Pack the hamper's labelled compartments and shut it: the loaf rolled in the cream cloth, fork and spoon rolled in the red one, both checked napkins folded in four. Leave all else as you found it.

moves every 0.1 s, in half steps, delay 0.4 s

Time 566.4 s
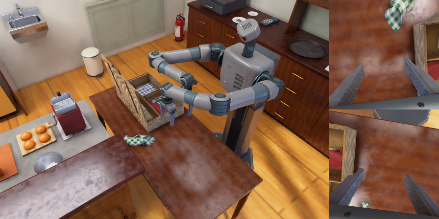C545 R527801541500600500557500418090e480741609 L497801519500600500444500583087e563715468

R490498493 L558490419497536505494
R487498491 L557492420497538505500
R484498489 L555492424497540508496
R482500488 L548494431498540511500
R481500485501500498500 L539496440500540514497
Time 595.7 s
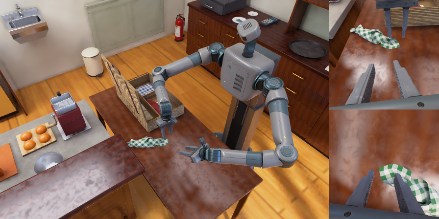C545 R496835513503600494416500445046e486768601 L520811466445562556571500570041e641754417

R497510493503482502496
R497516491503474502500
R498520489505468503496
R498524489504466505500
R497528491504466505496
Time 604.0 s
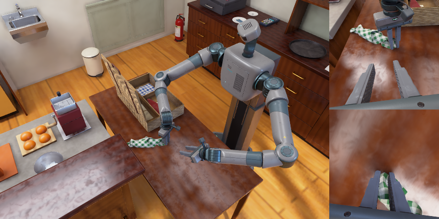C545 R495851509500600500442500419018e490773594 L520811466445562556571500570041e641754417

R502504504500500500496
hold
R502504504500500500497
hold
R502504504500500500497
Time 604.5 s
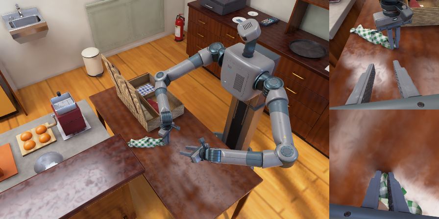C545 R495851509500600500442500419015e490773594 L520811466445562556571500570041e641754417

hold
hold
hold
hold
hold
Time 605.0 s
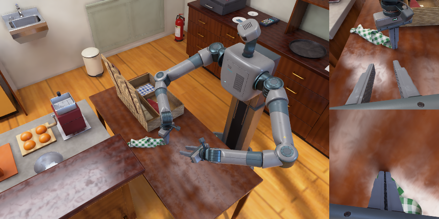C545 R495851509500600500442500419002e490773594 L520811466445562556571500570041e641754417

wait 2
R502488504501496498500 L507496505502500501500
R502470504501492498500 L515492506503502502500
R503444502498486499500 L524490507505502503500
R505426503498482499500 L532488510504504505500
R507416505500480500500 L534488511505504506500
R508412506500478500500 L531486514505504506500
R508414506500474500500e486448495 L527488514507504505500
R510416507500468500500 L524488514505504506500
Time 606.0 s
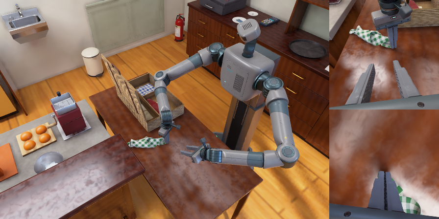C545 R495847509500600500445501416002e489771594 L522811466445560558572500569041e643755417

R512416508501462498500 L520488516505504506500
R515418510501458498500 L519488515505504506500e514504500
R516418511501458498500 L519488515507502505500
R516418511500458500500 L517488514507502505500
R516418511500458500500 L517488514507504505500
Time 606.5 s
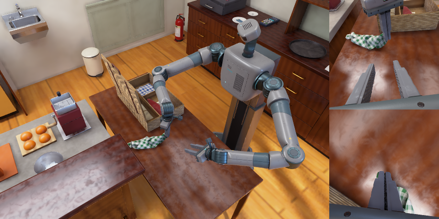C545 R497829510500600500461500408002e486761595 L529808469444555561574500567041e650756417

R517420514500456500500 L515488513
R517422514500456500500 L515488513504504505500
R519426515501458498500 L515490513505502506500
R520426514500458500500 L515490513507502505500
R520430514500458500500e498452496 L514490512507502505500
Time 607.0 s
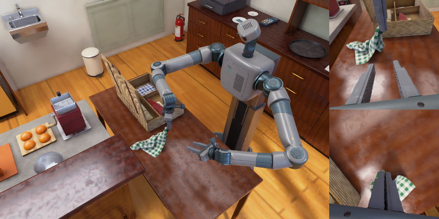C545 R500811511500600500491500400002e484751595 L532806471443550565575500566041e654757417

R520434514500458500500e497440501 L513490514507504505500
R519438515501458498500e498434503 L513490514505504503497e501510503
R519440515501458498500e500442500 L513490514504502505500
R520440514500456500500 L513490514504502505500
R520440514500456500500 L511490512
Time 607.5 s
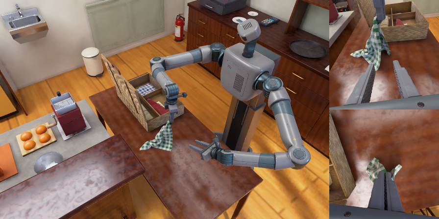C545 R504796514500600500523500403002e482742595 L535804473443546568576500564041e658759418

R521442515500458500500e503460499 L511492512503502502500
R521444515500458500500e503454502 L511492512505502503500
R521446515500458500500e505446503 L510492514505502503500
R521448515501458498500e505444506 L510490514505502503500
R521448515501458498500e505450506 L510490514503502502500
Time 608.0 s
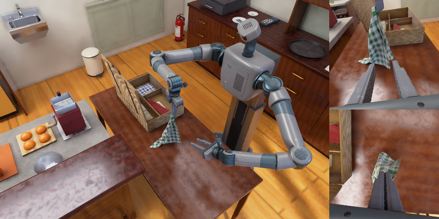C545 R508783516500600500553500415002e482730596 L538803475443541571578500563038e660760418

R520450516501458498500e505462503 L510492514503502502500
R521450515498458499500e505468503 L508494513505502503500
R521452515500456500500e507462505 L508494513505502503500
R521452515500456500500e509454504 L508492513505502503500
R521454515500456500500e508460506 L508490513502502504500
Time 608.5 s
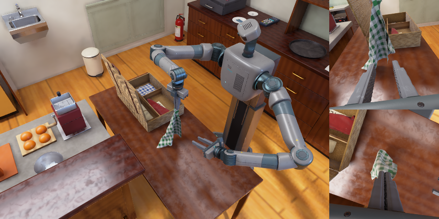C545 R512771519500600500576500435002e483719597 L540801477443538573579500562038e662761418

R520456516500458500500e507468505 L510492514502502504497
R520456516500458500500e508466506 L510492514505502503500
R519458515501458498500e510460507 L508492513505502503500
R519458515501458498500e510464507 L508490513
R517460514500458500500e508474503 L508490513503502502500
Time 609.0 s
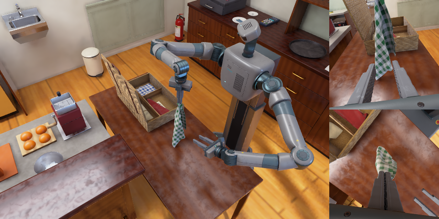C545 R516761521500600500593500463002e485710598 L542800480443534575579500561038e663763419

R517460514498458499500e506482502 L507490515
R517460514500458500500e508476503 L507492515503502502500
R517462514500458500500e508476503 L505492513
R517462514500456500500e511468505 L507492515502502501500
R517464514500456500500e513464509 L507490515502502501500
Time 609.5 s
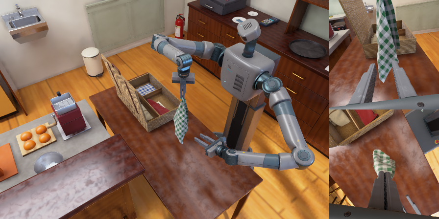C545 R520753524500600500600500494002e487702600 L543799482443531576580500560035e665764419

R515464513500458500500e512468508 L507490515502502501497
R514466515500458500500e507480505 L504492515502502504500
R514466515498458499500e507482505 L504492515
R515468513500458500500e508482503 L504492515503502502500
R515468513500458500500e511476505 L506490516
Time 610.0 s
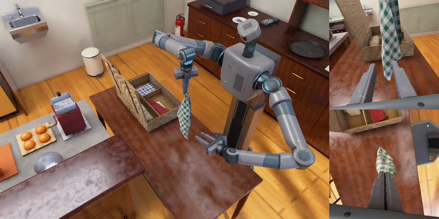C545 R524745526500600500597500526002e489696601 L545797484444529578581500559035e666764419

R515468513500458500500e511478502 L506490516502502501500
R515468513500456500500e510476507 L506490516502502501500
R514470512500456500500e512472508 L504490515
R514474512501458498500e510478507 L503492517503502502497
R510478510500466500500 L503492514502500501497
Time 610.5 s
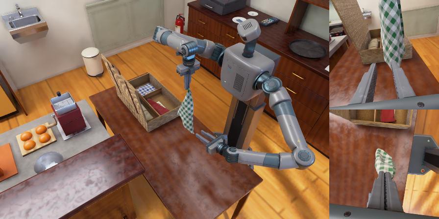C545 R527738528500600500584500554002e491690603 L545796487444527579582500558032e666765420

R509484508498474499500 L502494511502500501500
hold
R503494507
R501498506500498500500
hold
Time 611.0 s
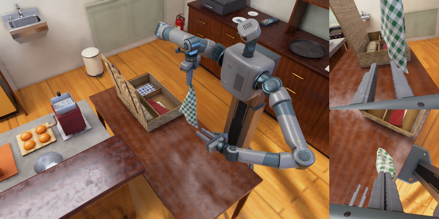C545 R530732530500600500564500577002e494685604 L546794490445525580582500557029e666765420

hold
hold
hold
hold
hold
